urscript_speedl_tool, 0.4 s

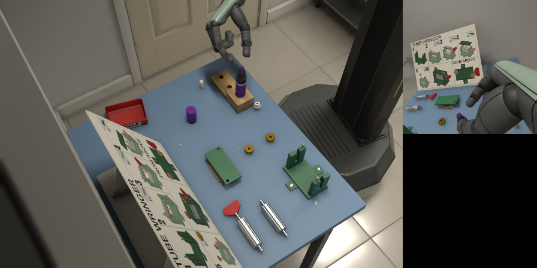R 60 862 830, 34 61 -72, -91 0 -42, 14, tips 20 33 148, 20 79 150, 8 53 90, -13 49 80. Base. Camera 1036, -3 83 56, 100 4 0

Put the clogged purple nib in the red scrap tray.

speedl(in_tool([0.000, 0.002, 0.064, 0.00, 0.00, 0.00]), a=5)
rq_move(253)
set_thumb([0.001, 0.017, -0.004])
set_index([0.003, -0.014, -0.003])
set_middle([0.000, 0.001, -0.003])
set_ring([0.000, 0.001, -0.003])
set_base([0.000, 0.000, 0.000])
